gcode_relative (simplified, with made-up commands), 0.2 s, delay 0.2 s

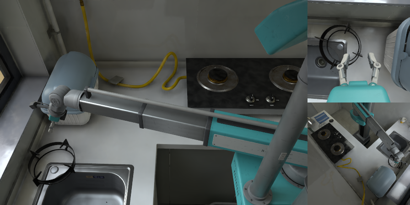R 266 969 181, -5 45 -89, 99 10 0, 44. Camera -468 444 1106, 69 7 -72, 6 -100 -4

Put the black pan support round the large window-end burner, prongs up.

G91 G1 X0.7 Y4.0 Z-0.1 A-0.3 B-0.1 C0.4 S43.8
